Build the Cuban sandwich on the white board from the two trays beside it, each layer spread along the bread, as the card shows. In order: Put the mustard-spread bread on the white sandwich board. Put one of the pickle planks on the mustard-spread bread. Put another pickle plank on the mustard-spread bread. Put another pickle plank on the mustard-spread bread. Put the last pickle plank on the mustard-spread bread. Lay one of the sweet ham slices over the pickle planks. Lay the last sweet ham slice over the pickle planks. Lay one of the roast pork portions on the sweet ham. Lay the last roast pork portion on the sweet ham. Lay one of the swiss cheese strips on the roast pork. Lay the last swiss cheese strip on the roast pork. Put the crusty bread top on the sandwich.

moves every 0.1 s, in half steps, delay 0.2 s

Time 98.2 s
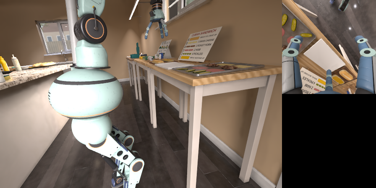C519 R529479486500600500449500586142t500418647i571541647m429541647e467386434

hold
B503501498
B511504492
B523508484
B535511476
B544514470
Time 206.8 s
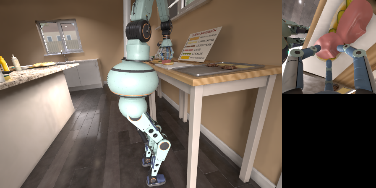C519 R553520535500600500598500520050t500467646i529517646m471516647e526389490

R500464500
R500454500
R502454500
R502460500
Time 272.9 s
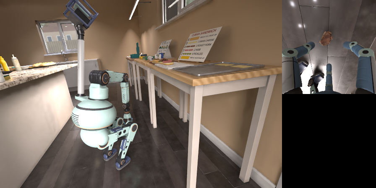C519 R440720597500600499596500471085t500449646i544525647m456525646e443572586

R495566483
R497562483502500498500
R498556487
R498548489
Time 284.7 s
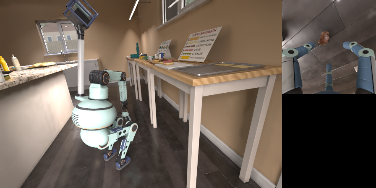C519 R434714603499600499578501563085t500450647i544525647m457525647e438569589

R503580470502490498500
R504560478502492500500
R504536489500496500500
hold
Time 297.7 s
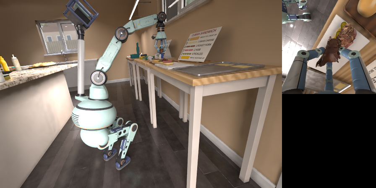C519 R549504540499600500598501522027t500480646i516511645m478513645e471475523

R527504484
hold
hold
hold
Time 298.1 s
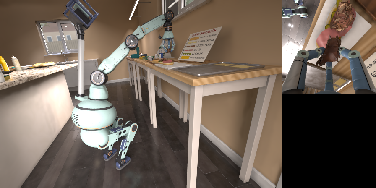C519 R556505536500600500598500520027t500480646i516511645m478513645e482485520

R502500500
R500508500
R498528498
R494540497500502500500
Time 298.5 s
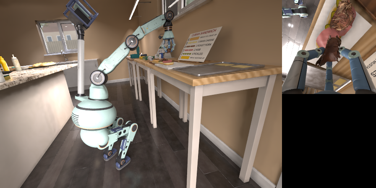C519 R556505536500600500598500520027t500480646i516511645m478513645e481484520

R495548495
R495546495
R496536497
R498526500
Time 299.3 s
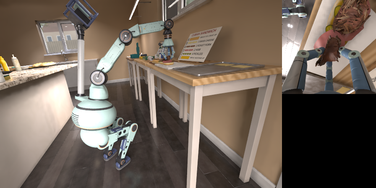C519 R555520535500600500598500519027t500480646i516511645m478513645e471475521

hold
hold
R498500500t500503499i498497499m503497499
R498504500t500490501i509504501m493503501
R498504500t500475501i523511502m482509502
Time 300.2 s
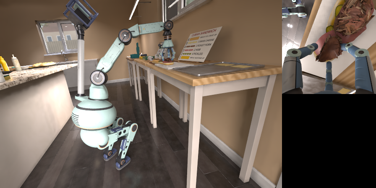C519 R554521535500600500598500519079t500452647i540523647m459524647e470474521

hold
hold
R498500500
hold
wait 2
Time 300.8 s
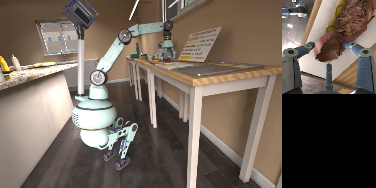C519 R554521535500600500598500519085t500450647i543525647m456526647e470473521

hold
hold
R498500500
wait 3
R500484500
R500468500
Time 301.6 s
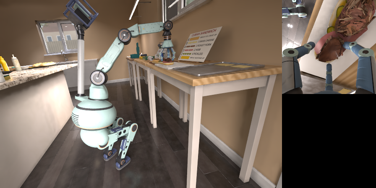C519 R553521535500600500598500519085t500450647i543525647m456526647e469473522

R498448498
R498434498
R496434497
R494448497
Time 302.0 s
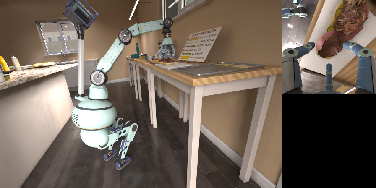C519 R553511534500600500598500519085t500450647i543525647m456526647e472475521

R496472497
hold
hold
R500500502
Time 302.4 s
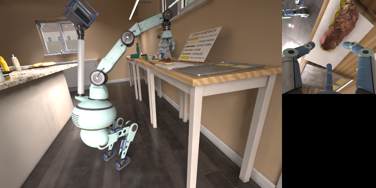C519 R552503534500600500598500519085t500450647i544525647m456526647e476478520

R500496500
R500488500e502494500
R500480500e502486498
R498470500e505482497
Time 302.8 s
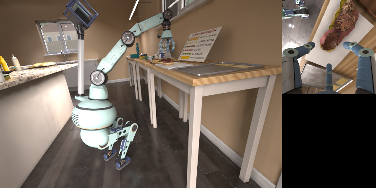C519 R552502534500600500598500519085t500450647i544525647m456526647e476478520

R498464498e509482495
R500454498e517486493
R500446500e532498491
R500446500e524488492
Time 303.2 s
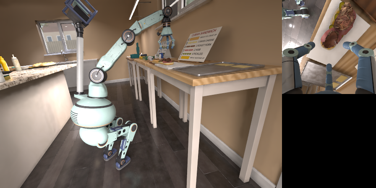C519 R552494533500600500598500519085t500450647i544525647m456526647e478474518

R500452500e505468493
R498452498500500500500e497458493
R497446495e495452493
R495444493502500500500e493450491
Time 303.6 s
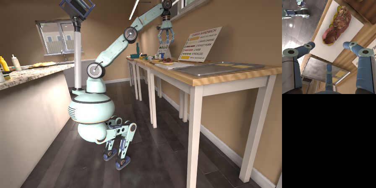C519 R552482533501600500598499519085t500450647i544525647m456526647e481469517

R495442493e493448491
R497446493500500500500e493450493
R497446495500500500500e495452493
R497446495502500500500e495452493
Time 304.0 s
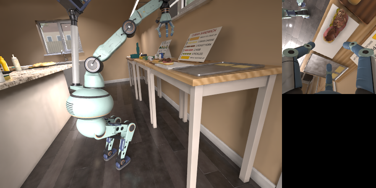C519 R550470532502600501598498519085t500450647i544525647m456526647e480457515

R497446495e495452493
R498448498e497454495
R500450498500500500500e498456498
R502450498502500500500e498456498
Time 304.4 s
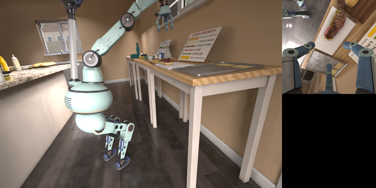C519 R549458531503600503598497519085t500450647i544525647m456526647e479446514

R500448500e498454498
R500450500e498456500
R502448500500500500500e500454500
R504446501502500500500e500454500
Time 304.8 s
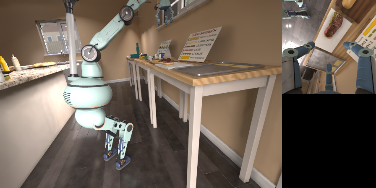C519 R549447531504600504598496519085t500450647i544525647m456526647e478436513

R504442503502500500500e500452500
R507452507500500502500e503456505
R517488519493500507500e517474519
R522506524490500510500e522478524
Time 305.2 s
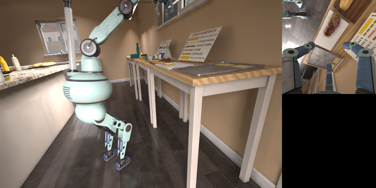C519 R550437531505600505598494519085t500450647i544525647m456526647e479426514

R516494515e503450517
R504478503e471414505
R496478497e471428501
R496488499500500500500e486464502
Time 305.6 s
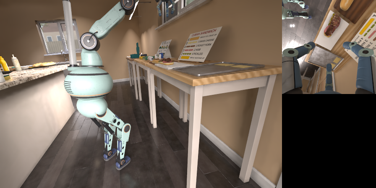C519 R553435534500600500598500519085t500450647i544525647m456526647e479415517

Re496490501
hold
hold
hold
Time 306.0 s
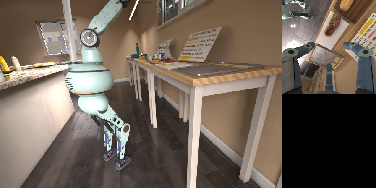C519 R553434534500600500598500519085t500450647i544525647m456526647e477410517

R500498500
hold
B501497498
B503493496
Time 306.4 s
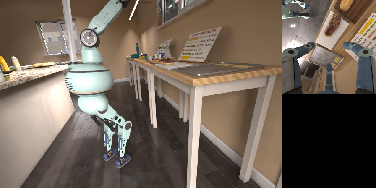C519 R552434534500600500598500519085t500450647i544525647m456526647e477410517

R502500498 B504489493
B505486490
B507482488
B509479486
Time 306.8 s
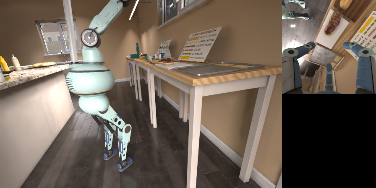C519 R557434530500600500599500517085t500450647i544525647m456526647e481410514

B510476484
B510473482
B511470480
B512468478
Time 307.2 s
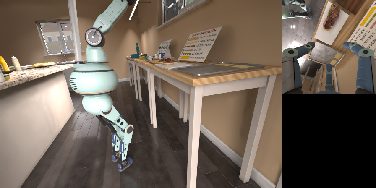C519 R567434521500600500599500513085t500450647i544525647m456526647e492410507

B513466477
B513464476
B514463476
B514462475
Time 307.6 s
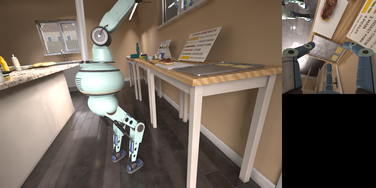C519 R582434505500600500600500506085t500450647i544525647m456526647e507410496

B514461474
B514461474
B515462475
B514463476
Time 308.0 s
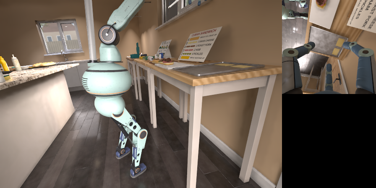C519 R601434483500600500600500497085t500450647i544525647m456526647e523410483

B513464476
B513465476
B513467478
B512469479
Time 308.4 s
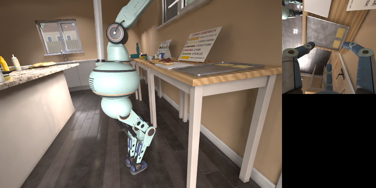C519 R613434465500600500600500491085t500450647i544525647m456526647e537410469

B511471481
B510475483
B509478485
B507481487
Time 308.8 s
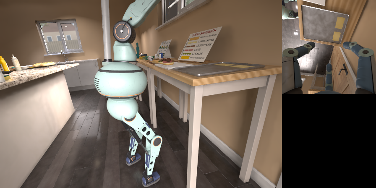C519 R625434446500600501599500484085t500450647i544525647m456526647e548410457

B506484490
B505487492
B503491494
B502496497
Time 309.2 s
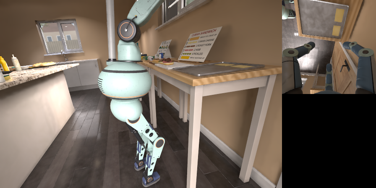C519 R629434438500600500598500481085t500450647i544525647m456526647e553410450

hold
hold
hold
hold
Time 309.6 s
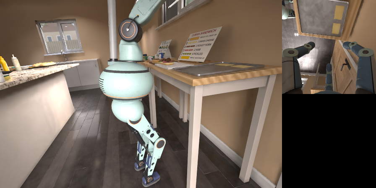C519 R631433436500600500598500480085t500450647i544525647m456526647e554410449

R504522501500498500500t500505500i496498500m504497500
R509546506500494500500t500512500i489494500m510494500
R512572510500490500500t500512500m510494500
R516592511500488500500t500512500i490494500m510494500
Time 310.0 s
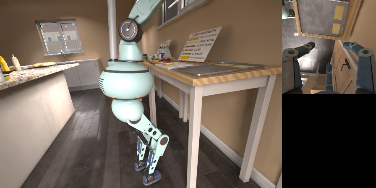C519 R631437436500600500598500481080t500453647i542524647m458524647e552408450

R520610514500486500500t500513500i490494500m510494500
R522616514500484498500t500511500i490494500m510494500
R522622514498484498500t500506500i496498500m504497500
R520622514498484500500t500503500i496498500m505497500
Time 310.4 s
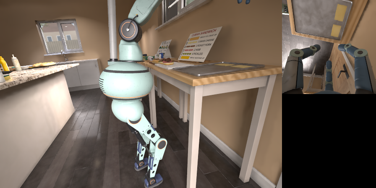C519 R635458438499600501600501491049t500470647i528516647m471517647e551406452

R520620514500484500500t500504499i496498499m504498499
R522622514500484498500t500508497i490494496m510494496
R522620514500484498500t500499500i499499500m501500500
R522620514500484500500
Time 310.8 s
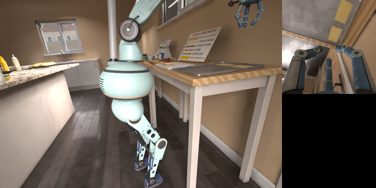C519 R641488442500600500600500505031t500477646i521512645m479512645e556412454

R520614512500484500500m497502502
R518600511500486498500
R512578510500490498500
R509556508500492498500
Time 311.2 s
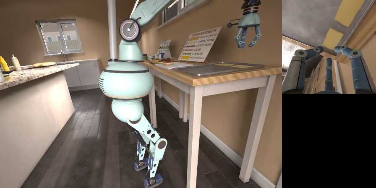C519 R645513445500600500599500517036t500474647i522513646m478513647e564422454

R506528503
R502508500
hold
hold
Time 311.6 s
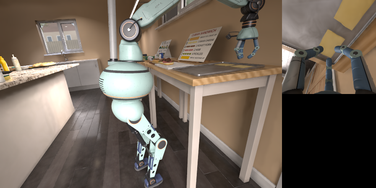C519 R647520445500600500598500520036t500474647i522513646m478513647e567426454

hold
R502520498
R507540497
R508550499500498502500
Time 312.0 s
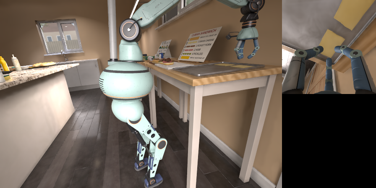C519 R647523445500600500598500520036t500474647i522513646m478513647e567426454

R506548499
R502540500
R500528500
R498516500
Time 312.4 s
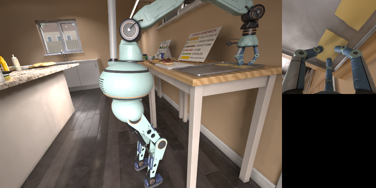C519 R648532445500600500598500521036t500474647i522512646m478513646e571433454

R500516500500500500500
hold
Ri500501501
Rt500505501i496498501m504497501
Rt500511500i490495500m509494500
Rt500499500i489494500m510494500
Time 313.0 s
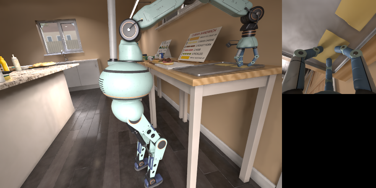C519 R648532445500600500598500521035t500474647i522512647m478513646e571433454

Rt500500499i493496499m502499499
Rt500508497i493496496m508496496
Rt500515495i488494493m514493493
Rt500518494i485491491m518490491
